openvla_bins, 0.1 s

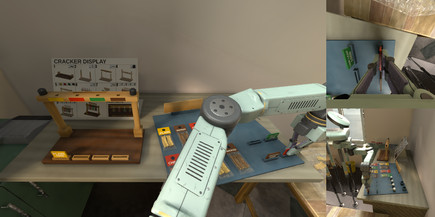R 501 158 541, 1 81 59, 22 57 -79, 4. Base. Head -20 36. Camera 494, 0 -81 -59

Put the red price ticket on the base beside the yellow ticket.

126 119 122 128 128 128 0 128 128 128 128 128
